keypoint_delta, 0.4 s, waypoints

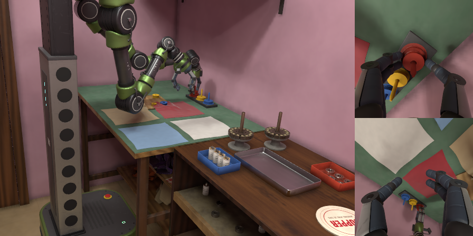R 66 462 1715, 17 98 12, -97 15 17, 49, tips 0 -34 145, 12 33 146, -12 33 146. L 148 595 2130, 0 100 0, 52 0 85, 47, tips 0 33 145, 12 -31 147, -12 -32 146. Base. Camera 1445, 2 35 94, 100 -6 0

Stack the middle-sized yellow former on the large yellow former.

R500500500504499499495500501t500500500i500501500m500501500 L500494500503500504497500495t500503500i500497500m500497500 B500500500
